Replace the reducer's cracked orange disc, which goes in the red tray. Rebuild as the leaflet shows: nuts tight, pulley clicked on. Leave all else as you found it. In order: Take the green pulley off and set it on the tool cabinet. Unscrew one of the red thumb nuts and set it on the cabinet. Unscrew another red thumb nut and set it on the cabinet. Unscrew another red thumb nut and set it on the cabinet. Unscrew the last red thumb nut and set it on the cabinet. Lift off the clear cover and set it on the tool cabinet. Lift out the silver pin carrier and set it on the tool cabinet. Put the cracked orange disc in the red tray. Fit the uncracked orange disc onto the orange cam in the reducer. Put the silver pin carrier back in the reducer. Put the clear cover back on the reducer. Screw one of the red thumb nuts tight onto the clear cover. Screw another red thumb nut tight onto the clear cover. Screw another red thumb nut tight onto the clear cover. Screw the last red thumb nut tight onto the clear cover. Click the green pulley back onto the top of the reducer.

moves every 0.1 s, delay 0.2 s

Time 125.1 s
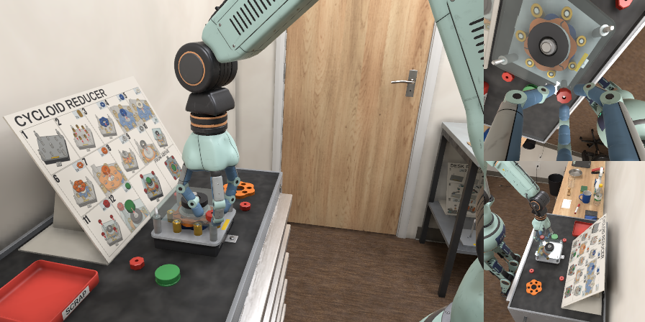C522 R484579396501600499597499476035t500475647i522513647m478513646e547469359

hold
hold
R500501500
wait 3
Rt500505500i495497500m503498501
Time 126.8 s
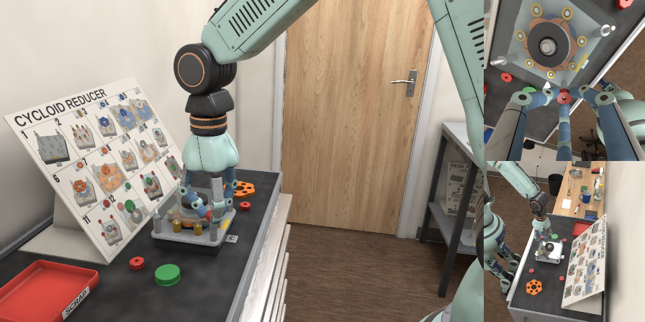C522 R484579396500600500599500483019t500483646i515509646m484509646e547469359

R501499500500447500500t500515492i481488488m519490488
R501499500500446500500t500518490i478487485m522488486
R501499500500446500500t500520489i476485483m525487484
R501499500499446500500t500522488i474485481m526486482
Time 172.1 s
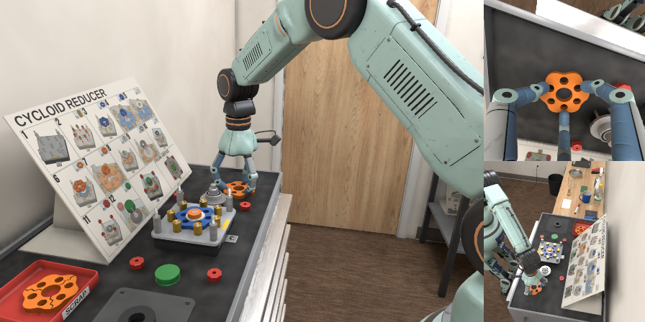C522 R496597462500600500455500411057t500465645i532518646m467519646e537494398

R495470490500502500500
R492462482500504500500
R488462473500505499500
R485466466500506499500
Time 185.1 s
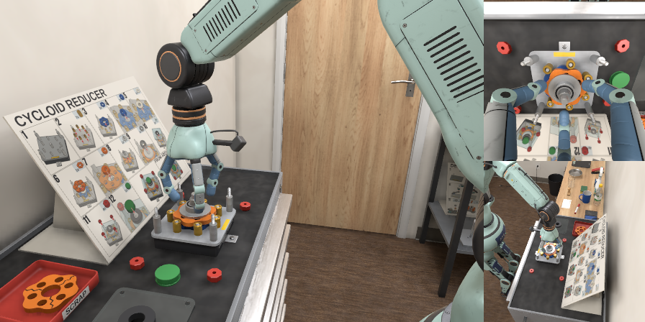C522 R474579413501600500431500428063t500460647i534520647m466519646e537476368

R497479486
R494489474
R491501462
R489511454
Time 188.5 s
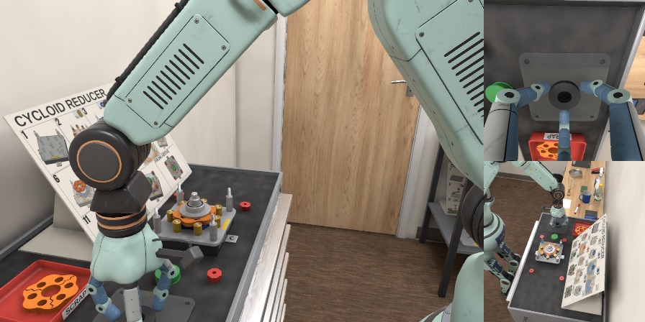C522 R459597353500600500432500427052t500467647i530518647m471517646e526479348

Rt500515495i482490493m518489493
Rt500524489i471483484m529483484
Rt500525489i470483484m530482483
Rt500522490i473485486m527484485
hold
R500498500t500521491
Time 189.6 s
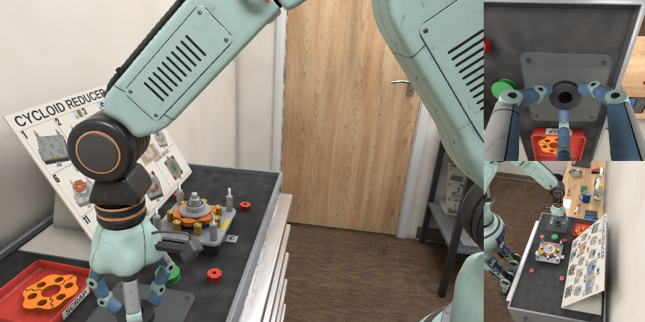C522 R460591354500600500432500427045t500471646i527516646m473515646e531476348

R510466540
R510469543500501500500
R510472545
R511479547
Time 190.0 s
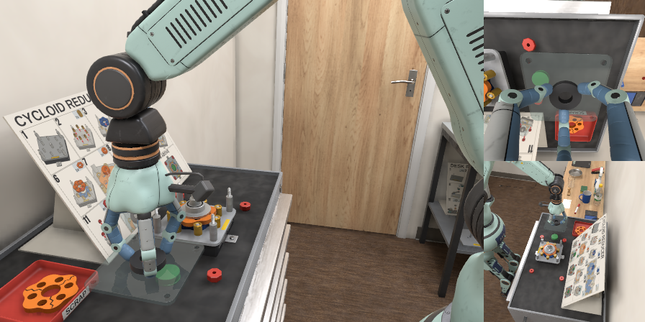C522 R464576370499600500432500427045t500471646i527516646m473515646e539471352

R511486549
R511492550
R512496551t500522490m530485484
R511499549
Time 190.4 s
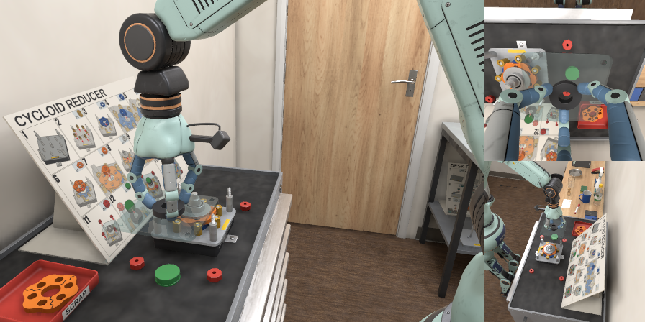C522 R469568393499600500431499427045t500471646i527516646m473515646e542471358

R511503544
R507510529
R503514514501501500500
R501510504t500523490i470483484m531485483
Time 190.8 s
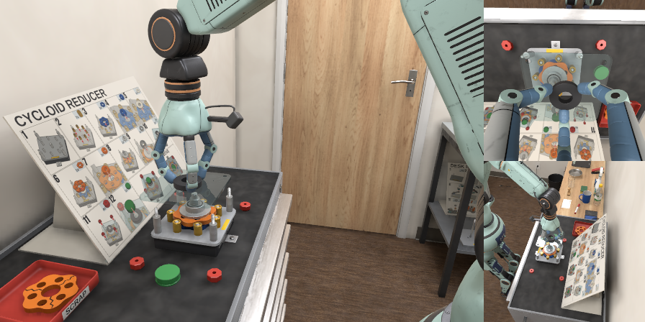C522 R474568411499600500431499427045t500471646i527516646m473515646e540474366

R500503500
hold
Rt500522490
hold
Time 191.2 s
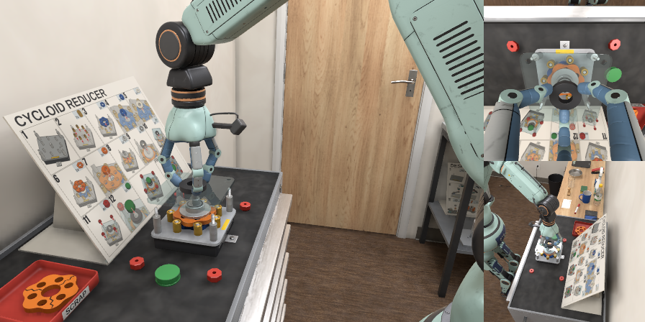C522 R474572413499600500431500428045t500471646i528516646m473515646e540474366

hold
R501504500500499499500
R502509501499499499500
R501510501
R500509500
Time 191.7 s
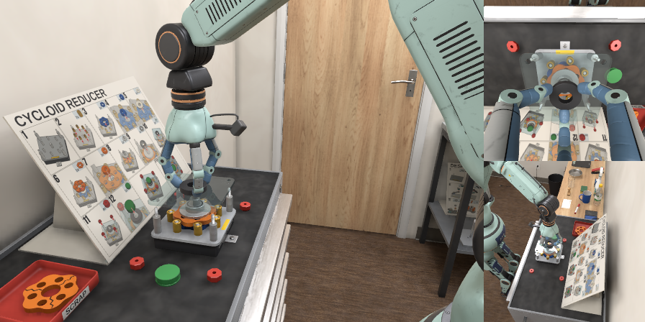C522 R474574413500600500431500427045t500471646i528516646m473515646e539475367

R500509500500499500500
R500509500
R500509500
R500508500
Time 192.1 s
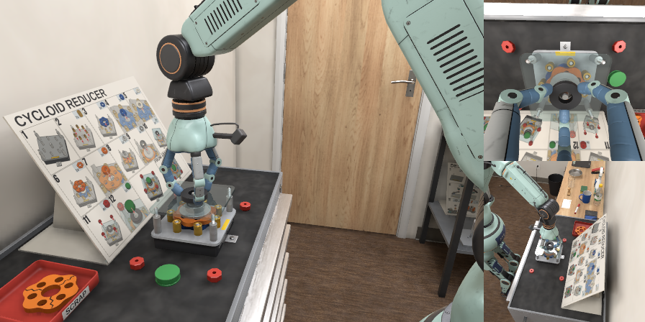C522 R474578413500600500432500427045t500471646i528516646m473515646e537476368

hold
R501501500
hold
hold
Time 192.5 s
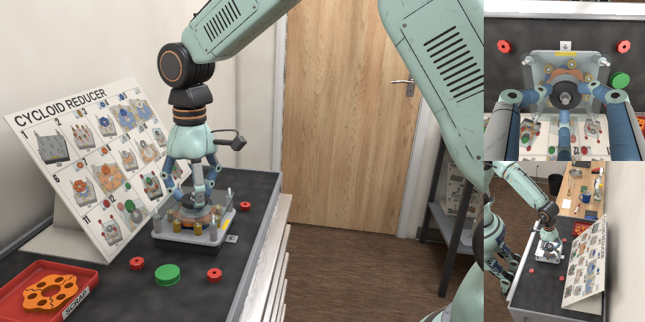C522 R474580413500600500432500427045t500471646i528516646m473515646e537476368

Rt500518493i476487489m524488489
Rt500506498i491495497m509496497
Rt500499500i501500500m499500500
Rt500497500i503501500m498501500
Rt500495500i504502500m496502500
Rt500493500i505503500m495503500
Rm495503501
Rm495503501
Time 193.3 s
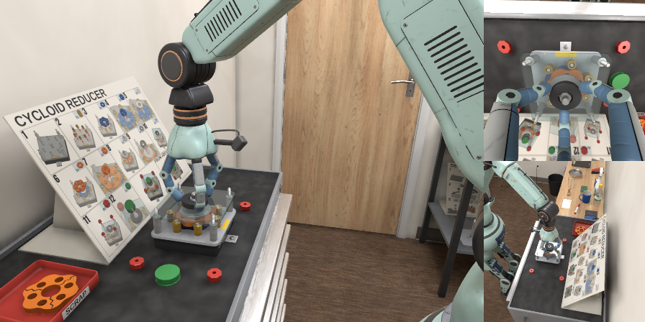C522 R475580413500600500432500427055t500465646i532518646m470518646e537476368

Ri501500500m496503501
R499500500i500500501m496503501
Rm496502501
Rt500500501
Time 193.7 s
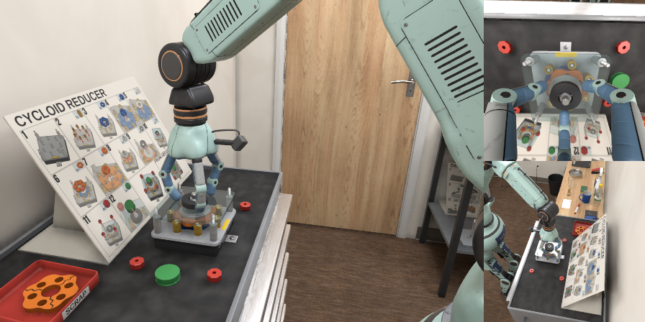C522 R474580413500600500432500427062t500462646i534520647m466520646e537476368

R500498499i499500500
R501490498m498501501
R502482494500499500500m501499500
R506482482500496500500m503499500
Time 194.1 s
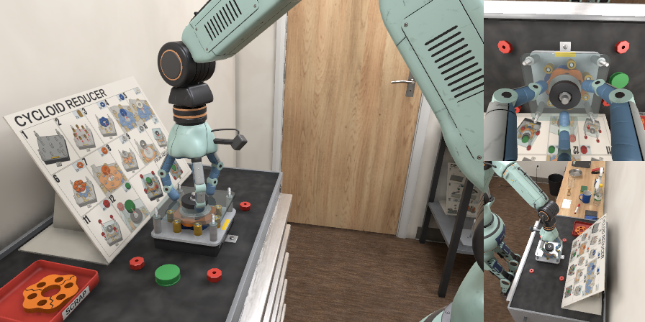C522 R475577412500600500432500427063t500462647i534520647m464521647e538476368

R510488469500493500500
R513494459500492500500m502499500
R515499455500491500500
R515502458500491500500
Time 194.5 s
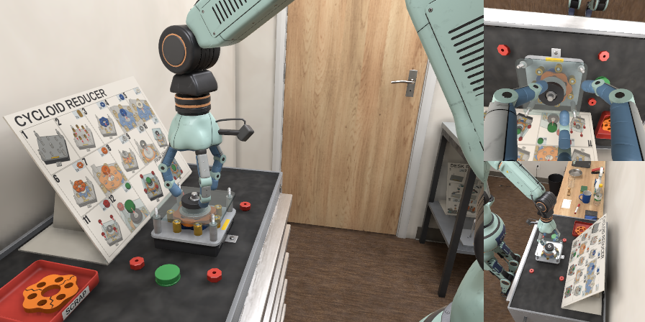C522 R479573398500600500440500420061t500462647i534520647m466520647e545470360

R513505463499492499500
R510511471499494499500
R507518480499496500500
R505528485499497500500
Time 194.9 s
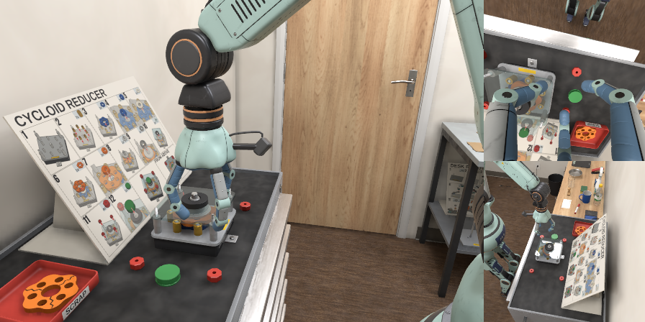C522 R484575384500600500448500415061t500462647i534520647m466519647e551467353

R504535489500497500500
R503533492
R501523496
R501512498
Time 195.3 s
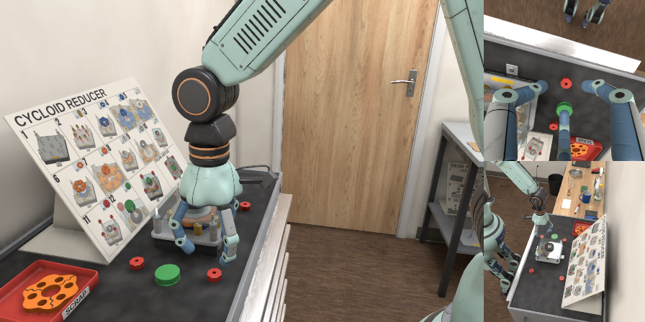C522 R485590379500600500451500413061t500462647i534520647m467519647e546468354

hold
hold
hold
hold
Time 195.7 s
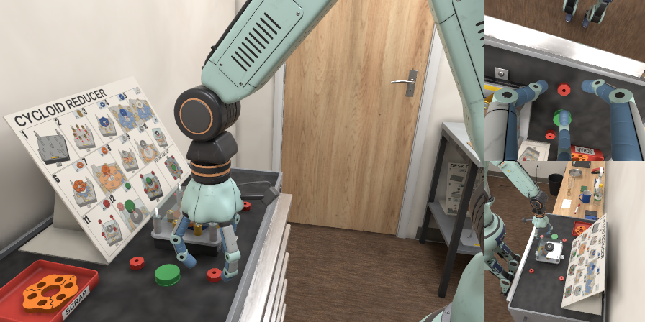C522 R486591379500600500451500413061t500462647i534520647m467519647e544469355

R500505501t500506500i495497500m505497500
R500510501499500500500
R499512500t500506500m505497500
R499511500t500504500i496497500m504497500
R500509500t500507498i491495497m509495497
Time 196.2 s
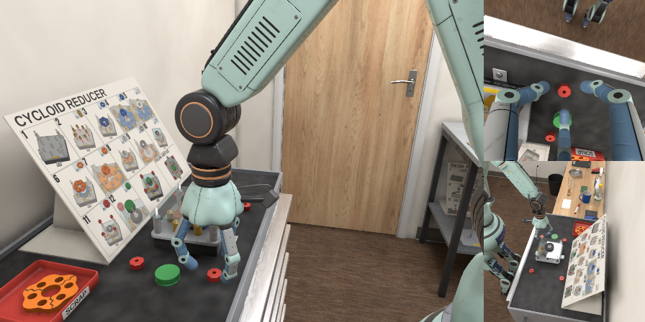C522 R485595379500600499451499413051t500468647i529517647m471517647e542470356

R501508500t500501500i497498500m502499500
hold
hold
hold
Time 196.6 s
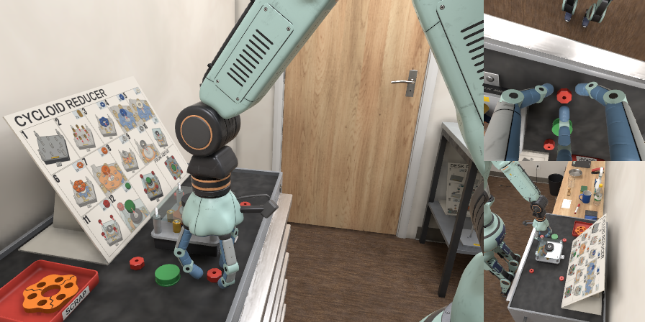C522 R486598379500600499451499413040t500472646i524514646m476514646e540472357

hold
Rt500512500i490494500m511494500
hold
Rt500503499i496498499m504498499
Rt500511495i486492493m514491493
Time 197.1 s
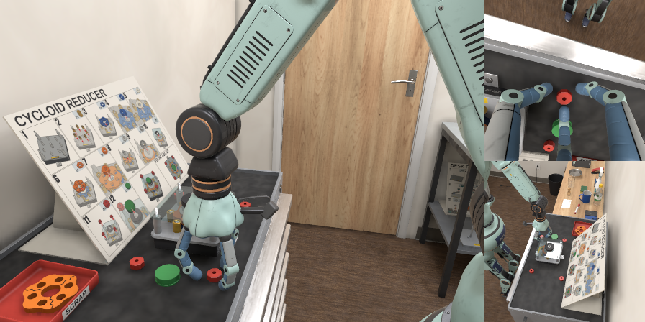C522 R486598379500600499451499413028t500478647i519511647m481511647e540471357

Rt500506498i493496497m507496497
Rt500516494i483490491m518490491
Rt500522489i474485483m527484482
Rt500524486i471484479m530482478
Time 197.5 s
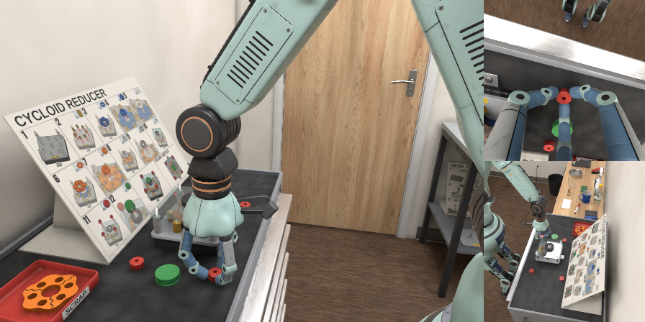C522 R486598379500600499451499413021t500481646i515509645m484509646e540471357

R500495500500499500500
R499486500i472485480
R499473503500494500500t500523487
R499460508500485499500
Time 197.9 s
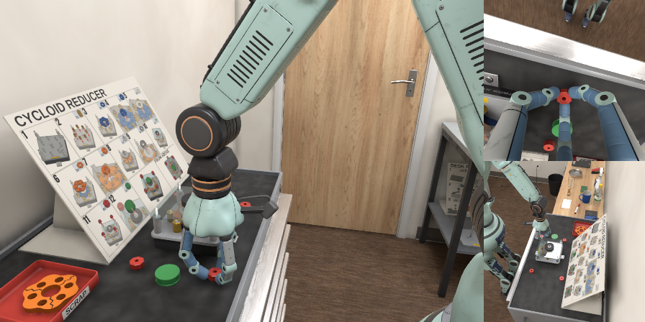C522 R485596379500600499452499412018t500483645i514508645m485509646e542471356

R499456513500474499500
R498458519500462500500
R498468523499455500500
R498480524499452500500
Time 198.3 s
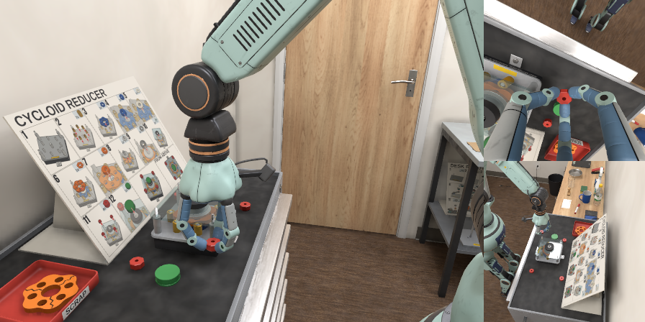C522 R485577384500600500488500401018t500483645i514508645m485509646e551467354

R497490523500454500500
R498496520500459500500i471486480
R499504514500471500500
R500512508500483500500
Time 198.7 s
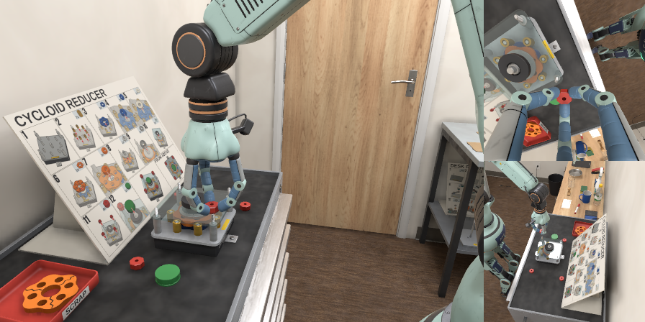C522 R484572393500600499546499411018t500483645i514508645m485509646e550467356

R499513504500493500500
hold
hold
R501500499501500500500
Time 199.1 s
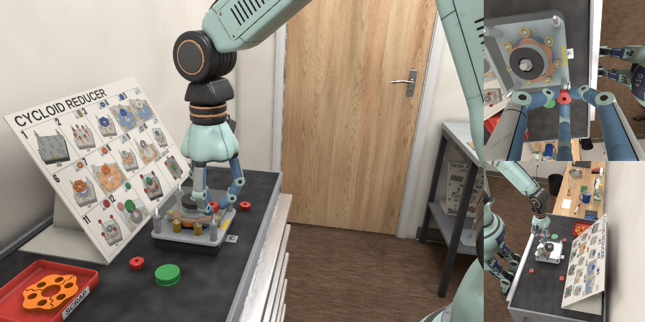C522 R484576396501600499565499424018t500483645i514508645m485509646e548469358

hold
hold
hold
R500503500500500501500
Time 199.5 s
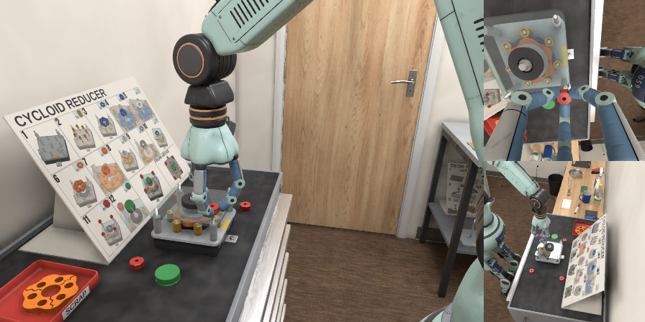C522 R484576396501600500565499424018t500483645i514508645m485509646e548468358

R500506500i471487480
R500508500
R500507500
R500504500
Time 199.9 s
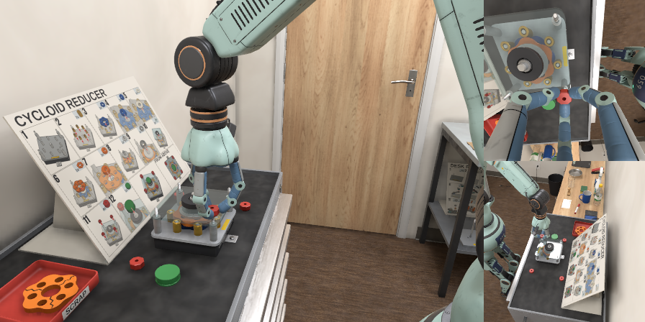C522 R484578396500600500565500424018t500483645i514509645m485509646e547469358

hold
hold
R500500500500522500500
R500500500500545500500
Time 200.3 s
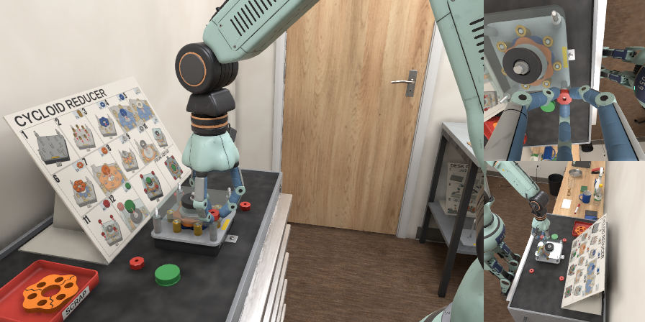C522 R484579396500600500565500424018t500484645i514509645m485509646e547469358

R500501500500554500500
R500501500500554499500
R499500500500553499500
R499500500500554500500
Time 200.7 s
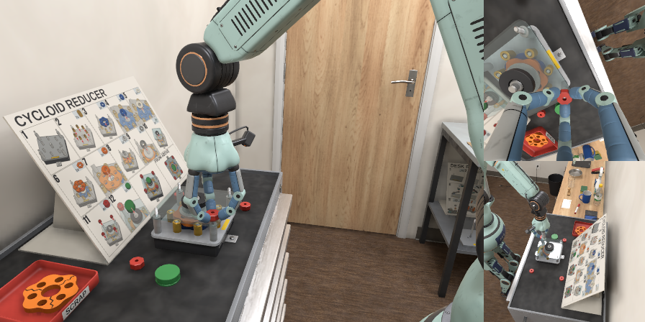C522 R484579396500600500498500400018t500484645i514509645m485510646e547469359

R499501501500553500500
R499501501500554500500
R499501501500553499500
R499501501500554499500
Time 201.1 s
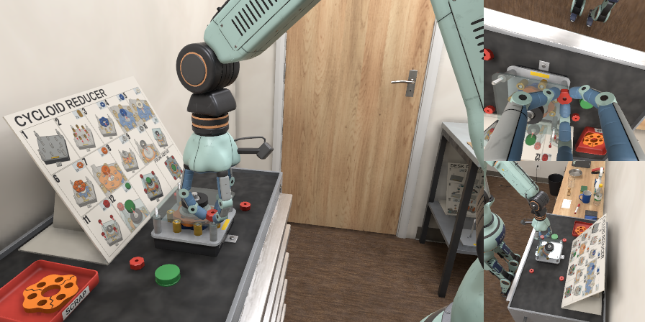C522 R484579396499600500426499433018t500484645i514509645m485510646e547469358

R499501501500553500500t500521488i470487480m530481477
R499501501500554500500
R499501502500554500500
R499501502500554500500
